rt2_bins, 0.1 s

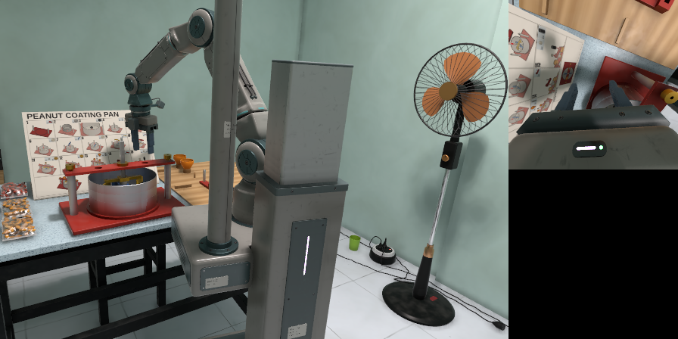R 512 265 161, 4 -6 -100, -78 -62 0, 60. Base. Camera -785 361 489, 89 -36 -29, -35 -93 7

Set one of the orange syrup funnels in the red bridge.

0 143 112 124 127 127 134 106 128 128 128
